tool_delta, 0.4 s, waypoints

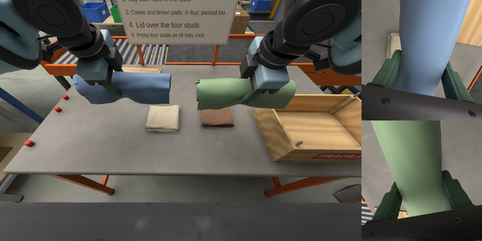R 180 241 291, 1 94 33, -1 33 -94, 57. L -182 236 317, 0 94 35, 1 -35 94, 56. Base. Head 0 53. Camera 481, 0 80 60, 100 0 0

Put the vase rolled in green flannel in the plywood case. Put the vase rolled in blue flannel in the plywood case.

R500500499500500500494 L500500499500500500494 B501486500
